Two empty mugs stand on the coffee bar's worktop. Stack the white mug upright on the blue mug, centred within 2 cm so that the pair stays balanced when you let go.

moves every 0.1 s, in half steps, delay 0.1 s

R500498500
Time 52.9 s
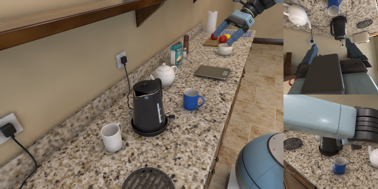C532 R584561454427568491523511403094e656501354

R493502495502498500500
R481506488503494497500
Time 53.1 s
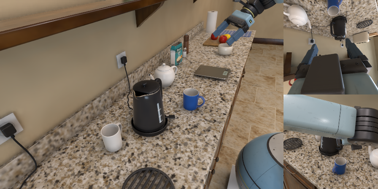C532 R584561454427568491523512403094e656501354

R462512475507490492500
R443518461512486489500
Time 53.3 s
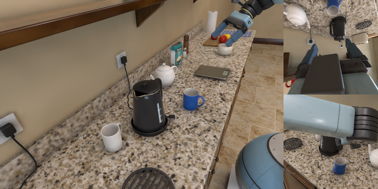C532 R580563451429570490527513405094e656501354

R427520448516482488500
R420520442517480486500
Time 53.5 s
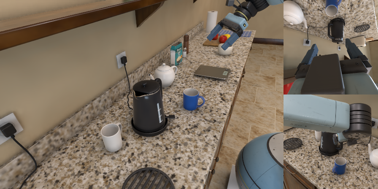C532 R574565447432573489532516407094e656501353

R417518438517480486500
R417516436517480486500
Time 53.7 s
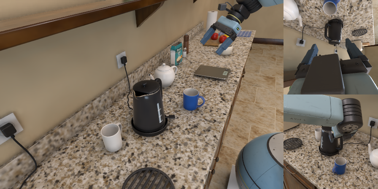C532 R566567441437577489540520410094e656501353

R416514434517478486500
R416514434517478486500
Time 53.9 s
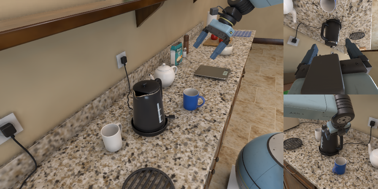C532 R555569433443582490549524416094e654501352

R417514436517478486500
R417514436517478486500
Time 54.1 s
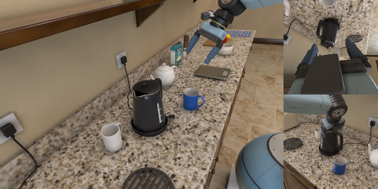C532 R546571426448585491557526422094e652501354

R417514436517478486500
R417512436519478486500
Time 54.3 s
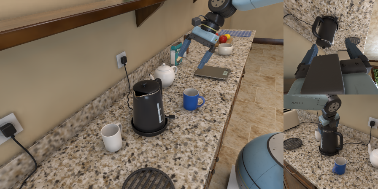C532 R539572421452588492563528427094e651501355

R417514438517478486500
R416514440517480486500
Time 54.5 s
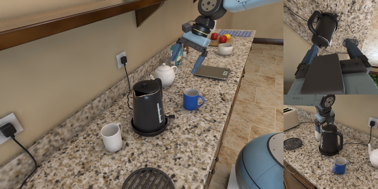C532 R528574413459591495572529437094e645502358

R416516440517480486500
R414518441517478486500e438512536
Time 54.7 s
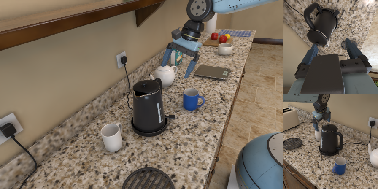C532 R519576407464593498578528444094e639503361

R414520443517478486500
R415520447517478486500
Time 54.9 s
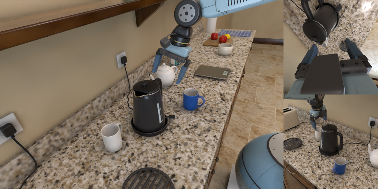C532 R510578401470595501583527452094e632505365

R412522443517478486500
R411526450517478486500
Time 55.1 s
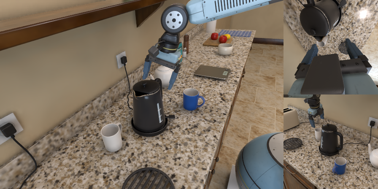C532 R501581395474597505588526461094e623507367

R412530451517478486500
R412532453517478486500e401542513
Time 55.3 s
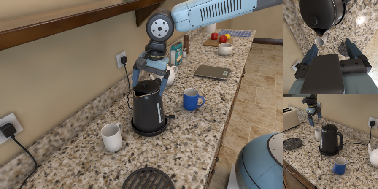C532 R491584390479597510593523470094e612511369

R411538458518480488500e398548510
R412542462518480488500
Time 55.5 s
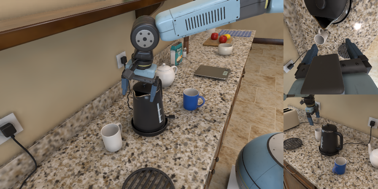C532 R484587386482598513595520476094e607513370

R415548465517478486500
R416556473519478486500
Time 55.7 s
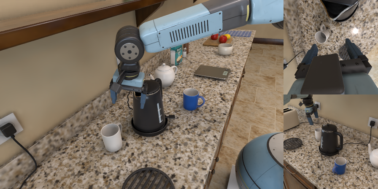C532 R473593381487597519598516487094e591522370

R420566480519478486500
R426572487517478486500
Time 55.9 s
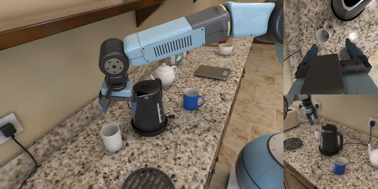C532 R464600379491596525599511496094e580529368

R441576502516480488500
R457576511516482488500e442556496
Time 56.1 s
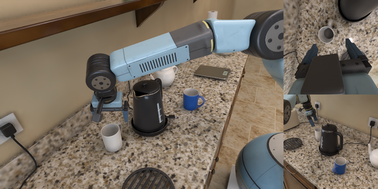C532 R457608379493595530600506504094e571536366

R475562516512486491500e460540503
R487546515509490494500
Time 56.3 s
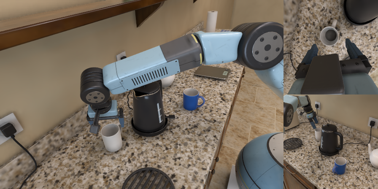C532 R454616381495594535600501509094e566541367

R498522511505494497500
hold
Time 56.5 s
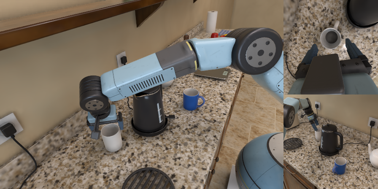C532 R454619381496593536599500512094e565543366

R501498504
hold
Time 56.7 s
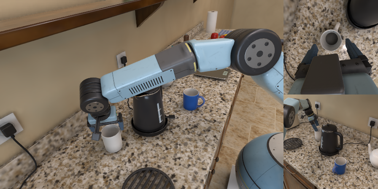C532 R454619382496593537599500512094e565543366

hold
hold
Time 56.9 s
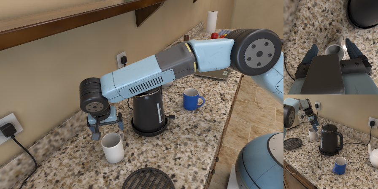C532 R454619382496593537599500512094e565543366

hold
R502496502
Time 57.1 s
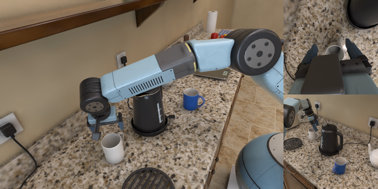C532 R454619382496593537599500512094e565543366

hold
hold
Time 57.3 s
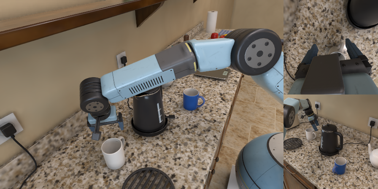C532 R454619382496593537599500512094e565543366

hold
R504488489
R507480474
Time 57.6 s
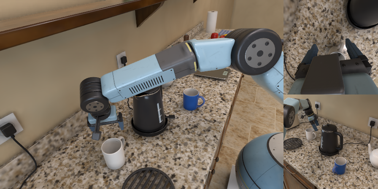C532 R454619382496593537599500512094e565542366

R512484450
R514494432
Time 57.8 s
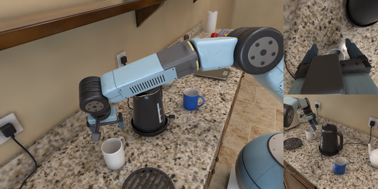C532 R455617378496593537599500512094e566541365

R516498421
R517498427
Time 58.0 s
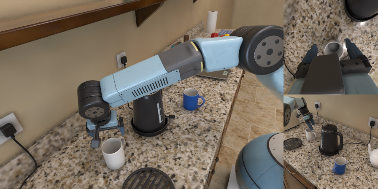C532 R456617370496593537599500512094e567540362

R513504448e507492484
R506510472
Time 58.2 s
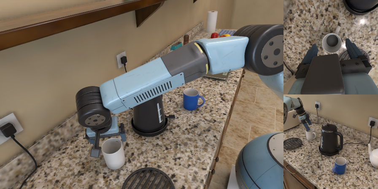C532 R458617363496593537599500512094e567539358

R503510493
R501502496
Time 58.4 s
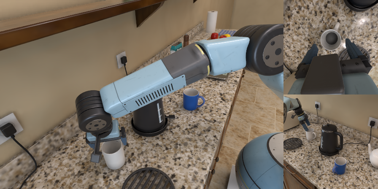C532 R458619361496593537599500512094e567539358

hold
hold
hold
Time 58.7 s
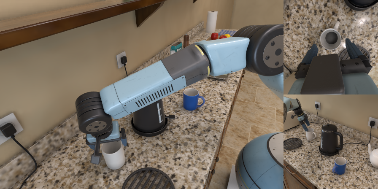C532 R458618361496593537599500512094e567539357

R500512508498498502500
R501528514
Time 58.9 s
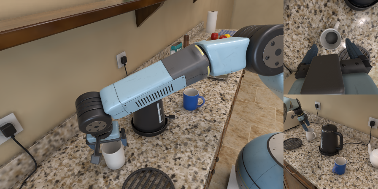C532 R458620361495593536599500512094e567539358

R500542520
R498550521
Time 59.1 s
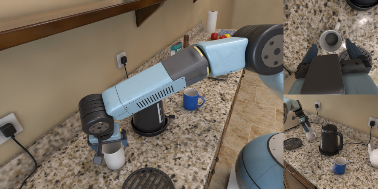C532 R458624363495593536599501513094e567539359

R497552523
R496548521e485518514
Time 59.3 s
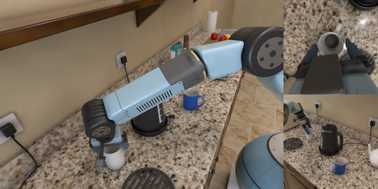C532 R458630365495593536599501513094e566541360

R497542517e486516513
R499530515e492512510
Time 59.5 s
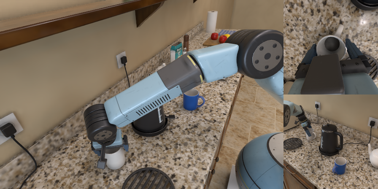C532 R457635367495593536599501513094e564543361

R500514508
hold
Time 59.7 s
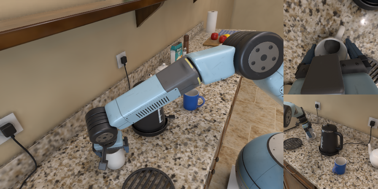C532 R457637368495593536599501513094e564543362

hold
R502496500500500500460
R502498502500500500460
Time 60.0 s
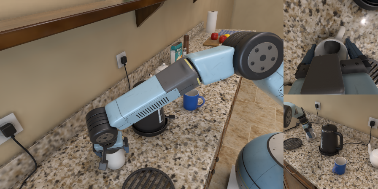C532 R457637368495593536599501513094e564543362

R500498502500500500460
R500498502500500500460
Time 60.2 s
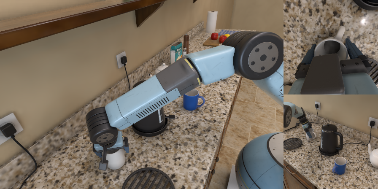C532 R457637368495593536599501513091e564543362

R500496500500500500460
R500498500500500500490
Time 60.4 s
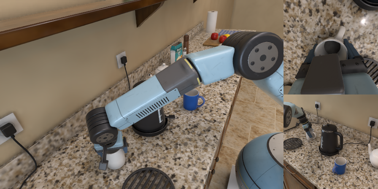C532 R457637368495593536599501513082e564543362

R500498500500500500490
R500498500500500500490
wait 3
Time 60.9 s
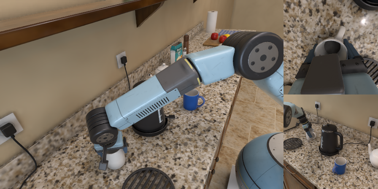C532 R457637368494593536599501513081e564543362

hold
R504482501
R508464500
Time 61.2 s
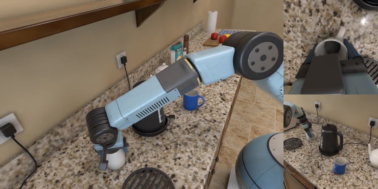C532 R457636368495593536599501513081e564543361

R524442499500498500500
R544432497500494500500
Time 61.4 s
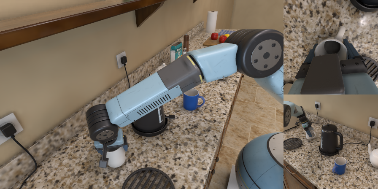C532 R459631368494593536599501513081e567540361

R571432497500490500500e573432507
R590444499500490500500e586426510
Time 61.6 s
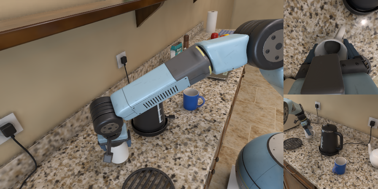C532 R466624367493593536599501517081e574533362

R601456505500490500500
R604466510500488498500
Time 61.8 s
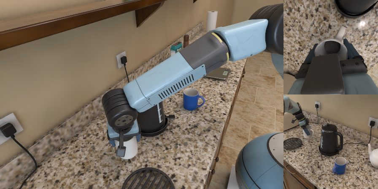C532 R477620368491593536598501521081e584525362

R604472518500488498500
R604476527500490498500
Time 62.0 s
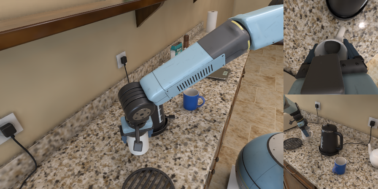C532 R487618369490593535597501525081e594518362

R602476535500490500500
R598478544500490500500
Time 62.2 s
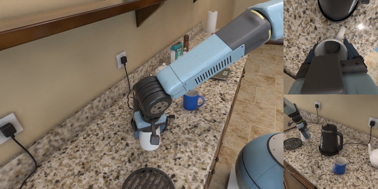C532 R496616372489593535596501528081e599516362

R594476556500490500500e593464503
R587476563500490498500
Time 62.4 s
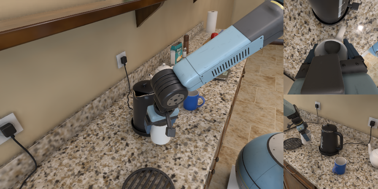C532 R508614378487593535595501532081e615509362

R581476571500490498500
R574476576500488500500
